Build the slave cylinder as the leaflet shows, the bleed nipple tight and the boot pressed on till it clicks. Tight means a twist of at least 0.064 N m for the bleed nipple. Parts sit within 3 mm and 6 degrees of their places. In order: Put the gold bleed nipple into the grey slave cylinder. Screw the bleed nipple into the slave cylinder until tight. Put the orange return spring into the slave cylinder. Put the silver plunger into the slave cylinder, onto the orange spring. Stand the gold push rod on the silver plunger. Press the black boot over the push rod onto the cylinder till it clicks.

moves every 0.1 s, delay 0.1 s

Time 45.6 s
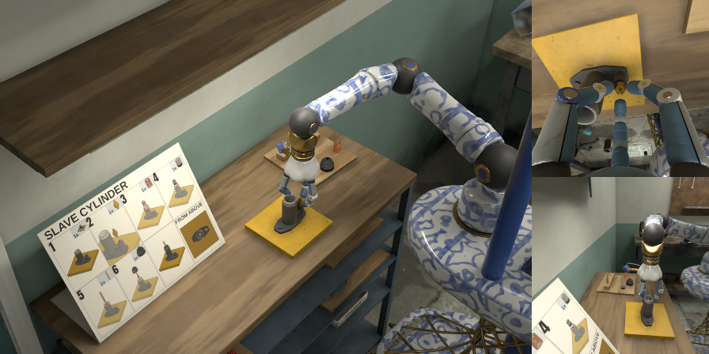C541 R524821593500600500599500514022t500481647i516509647m484509647e590756641

R499507501500504500500t500505500i495497500m504498500
Rt500505500m504498500
Rt500505500i495497500m504498500
Rt500505500i499499500m504497500
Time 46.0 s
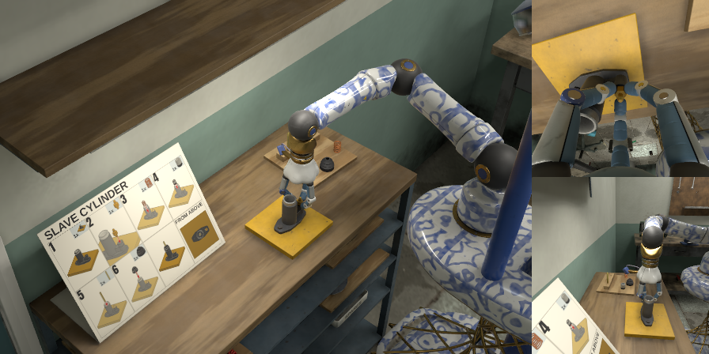C541 R524824593500600500600500509014t500485647i513507647m486508647e590756641

Rt500500499m504497500
Rt500507496i490494494m508495495
Rt500520488i474485482m523487483
R500500500500502500500t500527483i467481473m530483474
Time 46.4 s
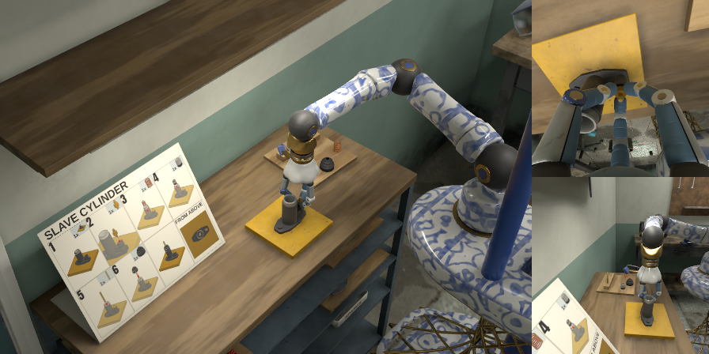C541 R524824593500600500600500509008t500488646i511506647m490506646e590756641

R500499500500510500500t500525484m529484475
R500499500500519500500
R500499500500525500500m529483475
R500499500500526500500t500527482i464481469m531480472e501497500
